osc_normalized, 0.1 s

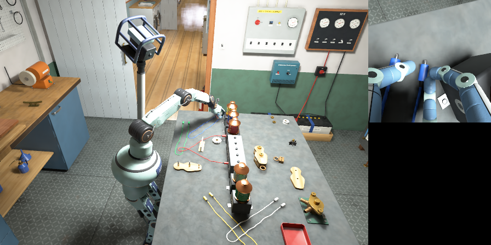R 527 619 34, 49 36 -80, 64 -77 4, 17, tips 0 -32 147, 8 3 146, -8 5 146. Base. Camera 351 -1206 1196, -7 82 -57, 100 9 1

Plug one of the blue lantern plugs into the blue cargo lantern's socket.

[-0.005, 0.007, -0.023, 0.000, 0.000, 0.000, 0.70, 0.000, 0.000, 0.000, 0.005, 0.010, 0.005, 0.000, 0.000, 0.000, 0.000, 0.000, 0.000]
